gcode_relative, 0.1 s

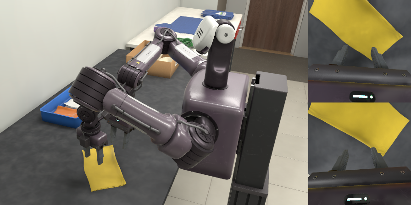R 401 -65 79, 6 9 -99, 94 -33 2, 54. L 449 62 80, -1 -9 -100, -94 33 -2, 55. Base. Camera -37 994 845, 25 -86 -45, -95 -30 6

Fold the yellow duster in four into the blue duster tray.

T1 G91 G1 X-1.7 Y5.1 Z-2.8 A0.4 B0.5 C-3.4 S54.1
T2 G91 G1 X4.0 Y-2.0 Z-2.2 A-0.3 B0.7 C-3.4 S55.4
